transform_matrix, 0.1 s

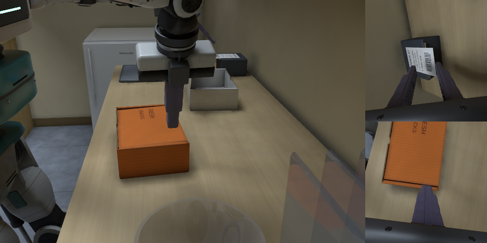R 502 -171 133, -4 34 -94, 99 15 1, 0. L 653 615 122, 70 4 -71, -71 -3 -71, 41. Base. Camera 503 -768 401, 3 91 -41, 100 -3 0
right matrix: -0.147 0.988 -0.045 0.502 0.928 0.154 0.339 -0.171 0.342 0.008 -0.940 0.133; gripper: 0.000
left matrix: 0.052 -0.708 0.704 0.653 -0.999 -0.035 0.039 0.615 -0.003 -0.705 -0.709 0.122; gripper: 0.041
base: 0.000 0.000 0.000

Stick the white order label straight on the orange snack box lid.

right matrix: -0.148 0.988 -0.044 0.502 0.928 0.154 0.339 -0.172 0.342 0.009 -0.940 0.133
left matrix: 0.052 -0.708 0.704 0.653 -0.999 -0.035 0.038 0.613 -0.002 -0.705 -0.709 0.122
